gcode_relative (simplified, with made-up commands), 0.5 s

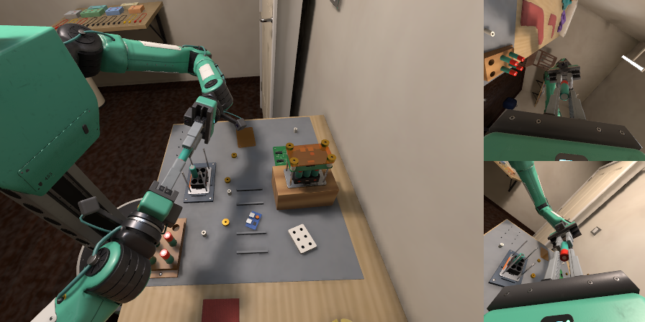R 479 -31 232, 1 100 0, 54 0 84, 17. L 479 30 232, -1 -100 0, 26 0 97, 18. Base. Camera 707 -286 592, -21 63 -75, 97 24 -7

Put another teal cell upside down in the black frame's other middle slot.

T1 G91 G1 X0.0 Y-0.3 Z0.1 A0.0 B0.0 C0.0 S27.9
T2 G91 G1 X0.0 Y0.0 Z0.0 A0.0 B0.0 C0.0 S0.0
